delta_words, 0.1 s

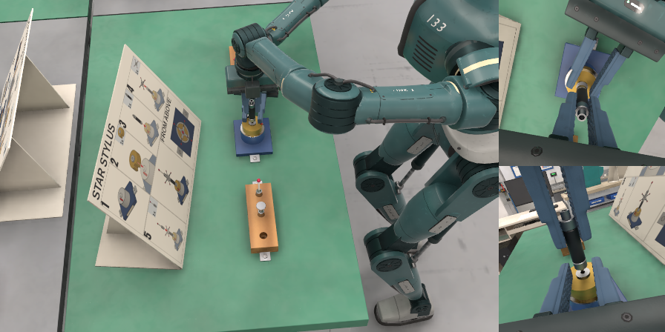R -23 1239 1063, -11 17 -98, -99 0 11, 26. L -23 1191 1054, 0 100 0, 99 0 10, 15. Base. Camera 1310, -2 80 59, 100 2 0

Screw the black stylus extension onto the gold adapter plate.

R down 9 near 3 tipaway 0 L down 4 tipaway 0 close 4 B500500500
